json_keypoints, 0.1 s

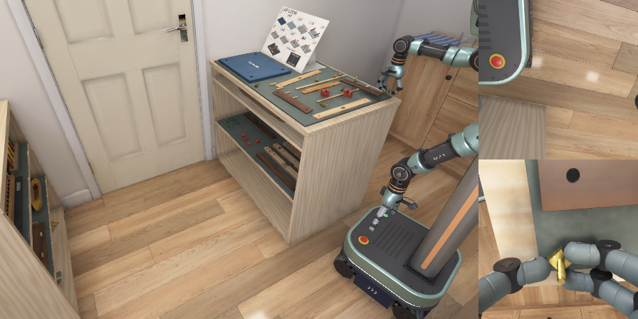R 404 -279 826, 0 0 -100, 97 -24 0, 8, tips 0 -14 129, 12 13 131, -12 9 130. L 81 285 608, 0 6 -100, 3 100 6, 126, tips 0 75 145, 12 -74 147, -12 -74 147. Base. Camera -91 1184 1480, 57 -53 -62, -68 -74 0
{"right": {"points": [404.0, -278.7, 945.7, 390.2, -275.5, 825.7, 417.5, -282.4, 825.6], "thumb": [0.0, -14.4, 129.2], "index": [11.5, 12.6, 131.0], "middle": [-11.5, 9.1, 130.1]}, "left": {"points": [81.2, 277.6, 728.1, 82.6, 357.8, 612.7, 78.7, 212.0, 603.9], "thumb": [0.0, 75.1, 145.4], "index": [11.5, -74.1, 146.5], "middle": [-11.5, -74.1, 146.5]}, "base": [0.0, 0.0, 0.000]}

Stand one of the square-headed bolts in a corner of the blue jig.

{"right": {"points": [404.5, -278.7, 954.0, 394.6, -276.5, 834.0, 414.0, -281.4, 834.0], "thumb": [0.0, -11.0, 127.5], "index": [11.5, 7.7, 128.7], "middle": [-11.5, 7.2, 129.3]}, "left": {"points": [81.2, 277.6, 728.1, 82.6, 357.7, 612.8, 78.7, 211.9, 603.9]}}
